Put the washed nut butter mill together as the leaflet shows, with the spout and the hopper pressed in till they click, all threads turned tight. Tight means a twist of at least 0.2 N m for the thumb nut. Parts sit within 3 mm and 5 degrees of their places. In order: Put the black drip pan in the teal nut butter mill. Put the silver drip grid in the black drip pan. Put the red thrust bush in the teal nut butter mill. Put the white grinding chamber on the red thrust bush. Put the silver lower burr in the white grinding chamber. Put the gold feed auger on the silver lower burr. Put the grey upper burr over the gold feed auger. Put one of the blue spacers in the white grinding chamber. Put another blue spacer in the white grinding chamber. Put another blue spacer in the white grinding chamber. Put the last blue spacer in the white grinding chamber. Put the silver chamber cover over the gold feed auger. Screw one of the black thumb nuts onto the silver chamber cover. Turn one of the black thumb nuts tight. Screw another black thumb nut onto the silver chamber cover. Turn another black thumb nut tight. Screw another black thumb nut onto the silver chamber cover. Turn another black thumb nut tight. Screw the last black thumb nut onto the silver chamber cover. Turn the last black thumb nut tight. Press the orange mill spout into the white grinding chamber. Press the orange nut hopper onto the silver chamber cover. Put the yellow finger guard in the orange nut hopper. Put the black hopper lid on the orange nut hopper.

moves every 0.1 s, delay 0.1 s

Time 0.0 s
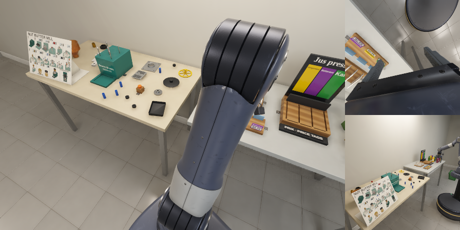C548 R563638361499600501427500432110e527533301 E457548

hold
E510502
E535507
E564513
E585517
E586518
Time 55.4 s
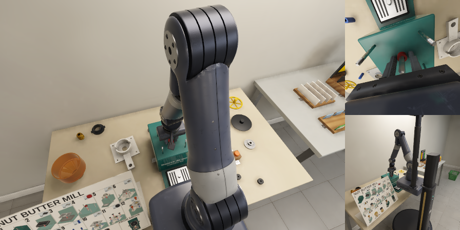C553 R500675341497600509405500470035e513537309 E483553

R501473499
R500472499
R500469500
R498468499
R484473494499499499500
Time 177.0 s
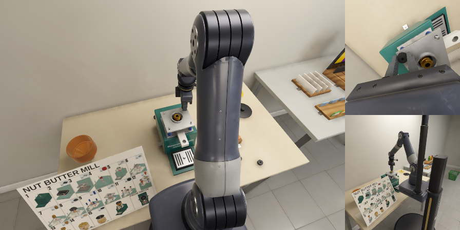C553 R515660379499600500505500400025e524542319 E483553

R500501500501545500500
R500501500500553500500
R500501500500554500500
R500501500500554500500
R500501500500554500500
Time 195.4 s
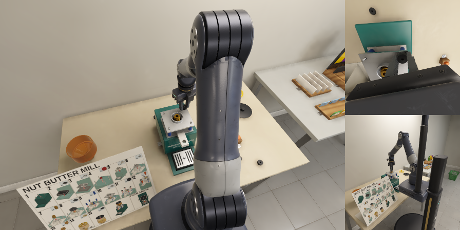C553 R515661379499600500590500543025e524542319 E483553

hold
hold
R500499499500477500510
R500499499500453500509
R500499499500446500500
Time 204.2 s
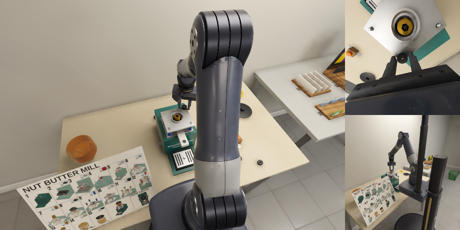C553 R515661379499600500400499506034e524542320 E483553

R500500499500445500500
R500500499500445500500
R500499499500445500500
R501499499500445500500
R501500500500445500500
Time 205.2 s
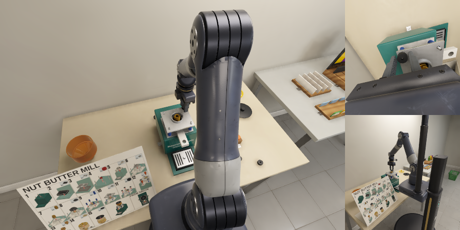C553 R515661379499600500543500410034e524542320 E483553

R501500499500444500500
R500500500500444500500
R500499500500448500500
R500499499500468500500
R501499499500488500500
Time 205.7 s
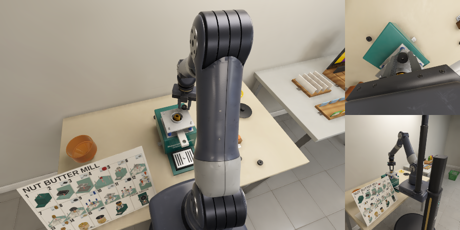C553 R515661379499600500599501486034e524542320 E483553

hold
R501500499500500500485
hold
hold
R500499500
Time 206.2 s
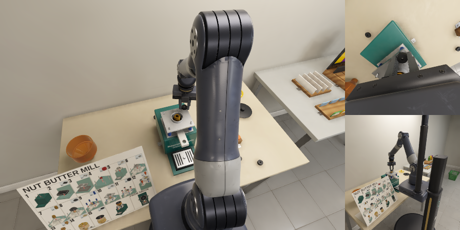C553 R515661379499600500600501491026e524542320 E483553

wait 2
R500499500500521500490
R500499500500542500500
R500499500500549500500
R500499500500550500500
R500499500500549500500
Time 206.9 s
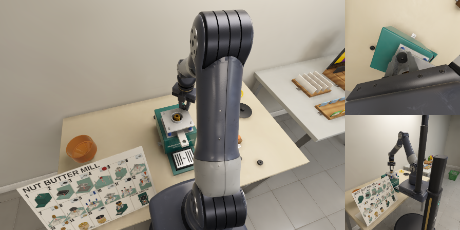C553 R515661379499600500583501445026e524542320 E483553

R501499499500549500500
R501499499500550500500
R501499499500550500500
R501499499500549500500
R501499499500549500500
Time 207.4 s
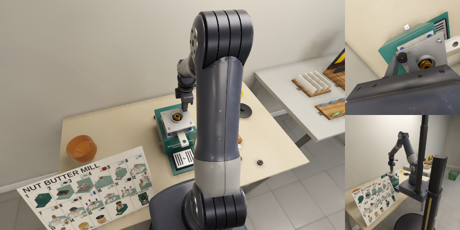C553 R515661379499600500505500400026e524542320 E483553

R501499499500550500500
R501499499500549500500
R501499499500550500500
R500499499500550500500
R500499499500550500500
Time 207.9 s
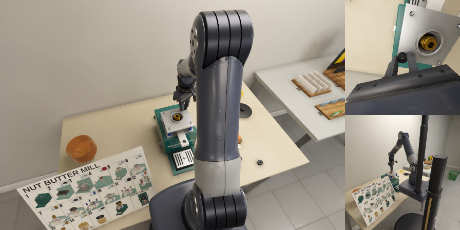C553 R515661379499600500423500436026e524542320 E483553

R500499499500549500500
R500499498500549500500
R500499498500548500500
R500499498500540500500
R500499498500533500500
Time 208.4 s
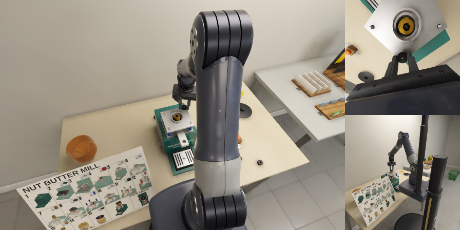C553 R515661379499600500403499522026e524542320 E483553

R500499499500529500500
R500499499500527500500
R500499499500521500500
R500499499500514500500
R500499499500500500500
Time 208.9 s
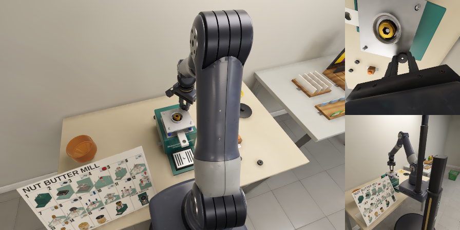C553 R515661379499600500426499567026e524543320 E483553

hold
hold
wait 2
R500499499500499500500
R500499499500503500500
R500499499500507500500
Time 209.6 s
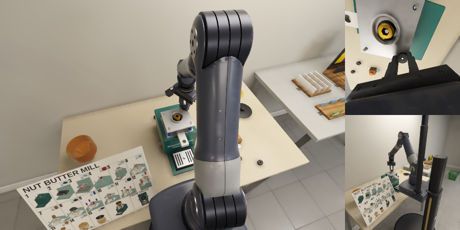C553 R515661379499600500426499568026e524542320 E483553

R500499499500507500500
hold
hold
R500499500500502500510
hold
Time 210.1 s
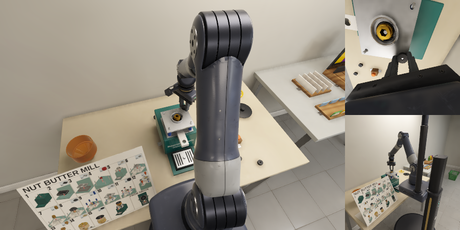C553 R515661379500600500430500571026e524542320 E483553

R501500499
hold
hold
hold
hold
R500486499
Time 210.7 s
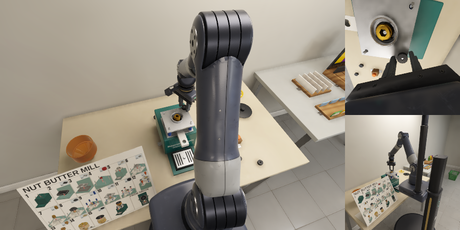C553 R515661379500600500431500573036e524543320 E483553

R503475498500499500500
R518479490500495500500
R535491481500490500500
R544503477500487500500
R546511475500486500506
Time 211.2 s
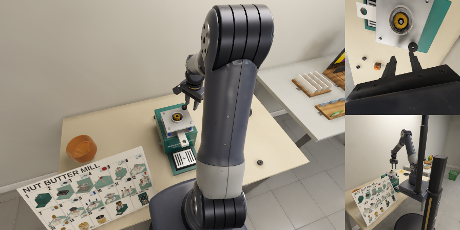C553 R525654374500600501424499565036e528538313 E483553

R547516475500485500500
R546518476500486500500
R545519476499486500500
R545520476499486500500
R544520476500486499500
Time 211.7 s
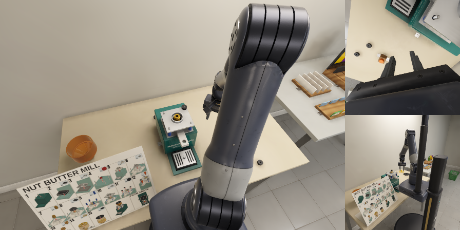C553 R551664361499600500409499542042e539537311 E483553

R544520476500486499500
R545521476500486500500
R545521476500486500500
R545521476500486499500
R543521477500487499500
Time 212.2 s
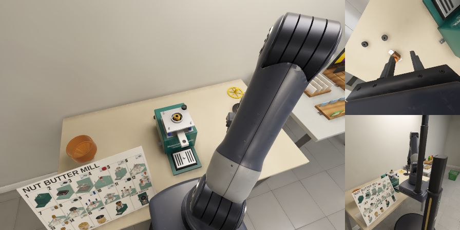C553 R575675348499600500402499518042e555542313 E483553

R544522477500487499500
R543523478500486499500
R543524478500486500500
R542525478500487500500
R540527478500488499500
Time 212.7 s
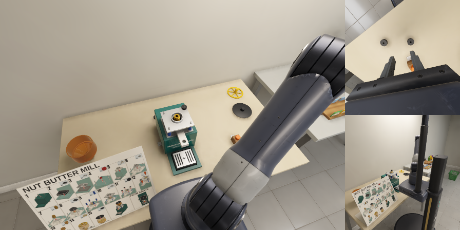C553 R599688336499600500400499492042e574551312 E483553

R536530480500488499500
R524530487500492499500
R511526494500496499500
R503515499
R500504500
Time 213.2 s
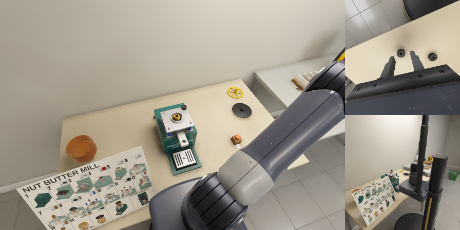C553 R612703329499600500403500477042e590564311 E483553

hold
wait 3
R499500500
R499500501
hold
hold
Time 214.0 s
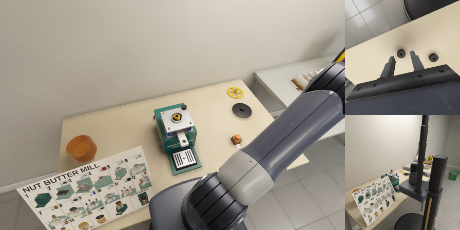C553 R612703329500600500403500478042e590565312 E483553

hold
R502510501500498500500
R503520503500496500500
R502520503
R501513501
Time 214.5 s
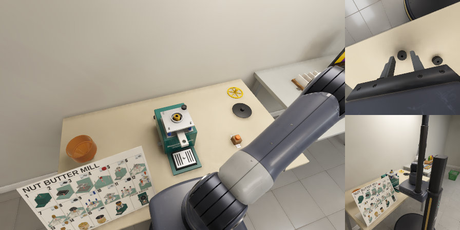C553 R613709330500600500403500474042e592569313 E483553

R500507500
R499503500
hold
hold
R500499499500500500480
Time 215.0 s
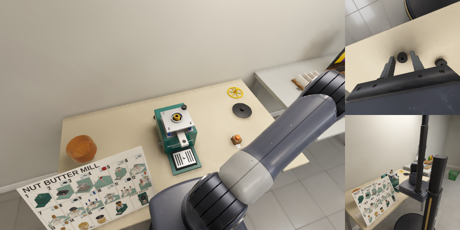C553 R613712330500600500403500474042e594573315 E483553

hold
hold
hold
hold
R499500500
R499500500500500500495
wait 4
R497485500
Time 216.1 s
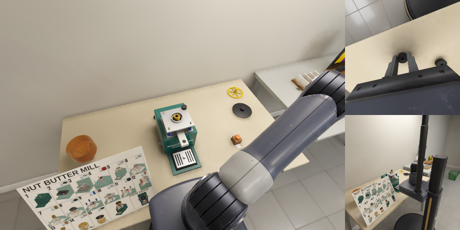C553 R614712330500600500403500474025e594573315 E483553

R492469501500499500500
R480462503500496500500
R468462505500493500500
R461465506500492500500
R457469507500491501500
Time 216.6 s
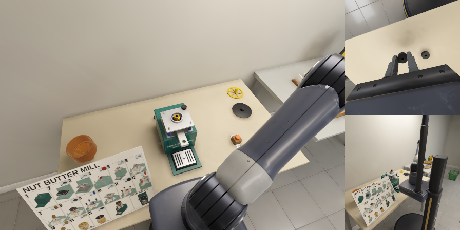C553 R606697332500600500405500469025e584559313 E483553

R455472507500491501500
R455473508500491501500
R453474508500490500500
R453476508500490500500
R453477508500491501500
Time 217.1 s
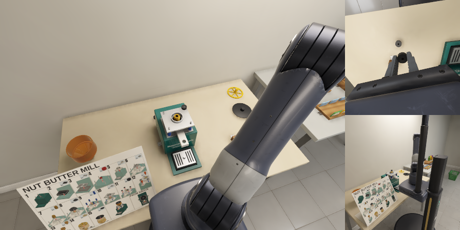C553 R581682336500600500412500453025e563544311 E483553

R453478508500491501500
R452478508500490501500
R452478508500490501500
R452478509501490501500
R453478509501490501500
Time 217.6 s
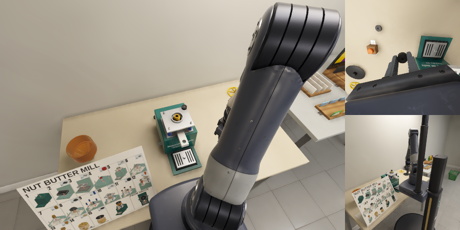C553 R555669340500600500422500437025e543535305 E483553

R452479509500490501500
R451479509500490500500
R452480509500491501500
R452480509500490501500
R451481509500490501500
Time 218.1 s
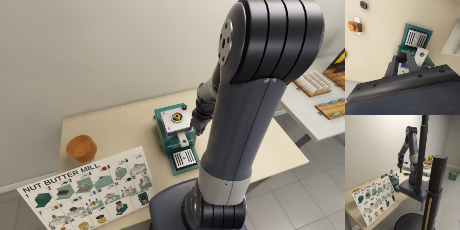C553 R529658344500600501435500424025e530530296 E483553

R450482510500490501500
R450486510500490501500
R452491510500490501500
R467504507500493501500
R483514504
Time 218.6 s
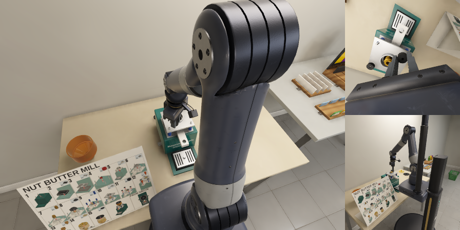C553 R502650348499600500451500413025e521530293 E483553

R495512502500499501500
hold
R501500500
hold
hold
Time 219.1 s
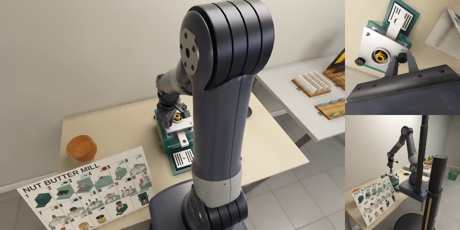C553 R498654349498600500454499411025e519531298 E483553

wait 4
R502505499
R502510498
R501511498
R501509499
R501508500
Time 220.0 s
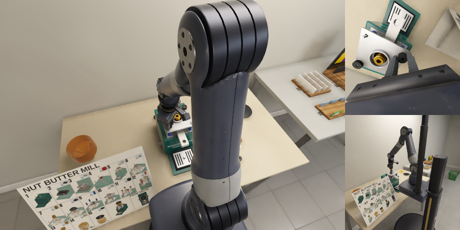C553 R498657349498600500454499411025e518532300 E483553

R500507500
hold
hold
R500501500500522500500
R500501500500545500500
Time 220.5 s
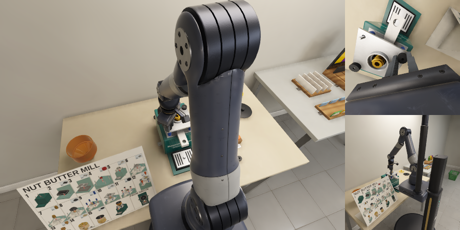C553 R498660349499600500454499411025e517533302 E483553

R500501500500554500500
R500501500500554500500
R501501500500554500500
R501501501500554500500
R501501501500556500500
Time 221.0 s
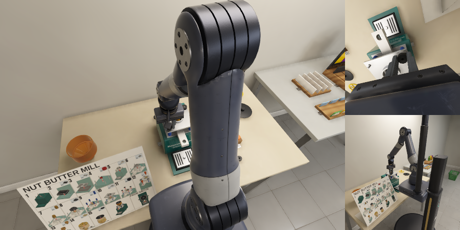C553 R498660349499600501401499483025e517533302 E483553

R501501501500556501500
R501501501500554501500
R502501501500555501500
R502501500500554501500
R502501500500555500500
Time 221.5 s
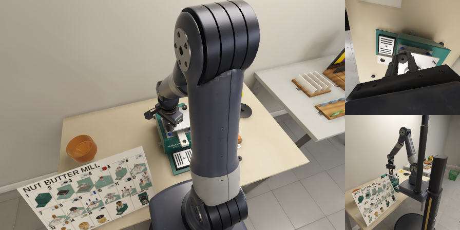C553 R498660349499600500435499576025e517533302 E483553

R502501500500556500500
R502501500500554500500
R502501500500555500500
R502501499500555500500
R502501499500554501500
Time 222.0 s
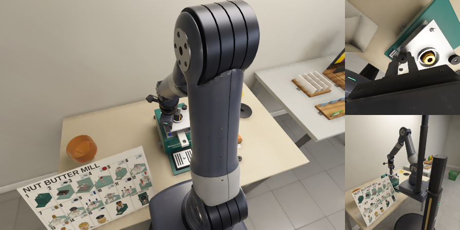C553 R498660349499600501530500595025e517533302 E483553

R502501499500551501500
R502501499499533500500
R502501499499512500500
hold
hold
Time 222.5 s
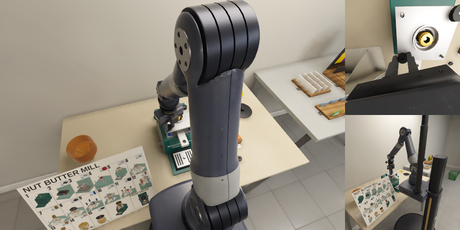C553 R498660349499600501584501555025e517533302 E483553

R501500500500500500500
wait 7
R501500499500477500510
R502501499500454500509
R502500499500445500500
R501500499500445500500
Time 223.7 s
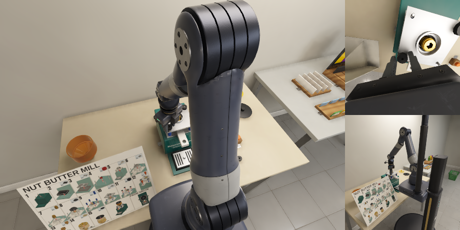C553 R498660349499600501561500579034e517534302 E483553

R500500499500445500500
R500500499500444500500
R501499500501444500500
R501499500501445500500
R501500500500446500500
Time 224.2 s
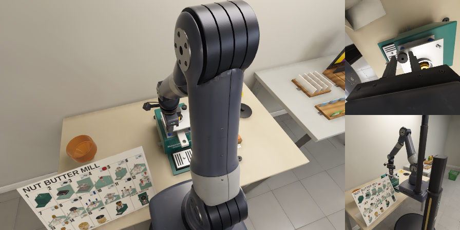C553 R498660349499600500462499592034e517534302 E483553

R500500499500444500500
R500500499500445500500
R501499500501445500500
R501499500501444500500
R501500499500445500500
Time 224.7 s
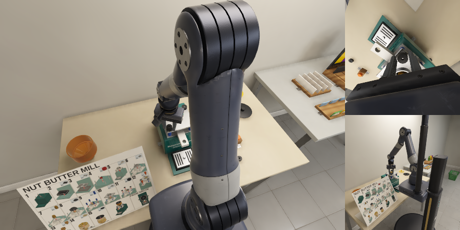C553 R498660349499600500401498514034e517534302 E483553

R500500500500445499500
R500500500500445499500
R501500499500444500500
R501499500500445500500
R501499500501446500500
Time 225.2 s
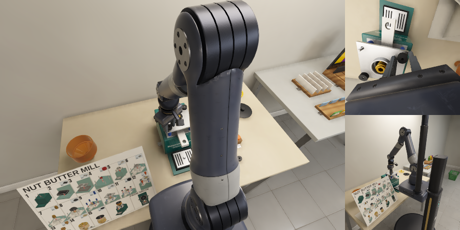C553 R498661349499600500438499421034e517534303 E483553

R500500500501445500500
R500500499500444500500
R501500499500444500500
R501499500500445500500
R501499500500444500500
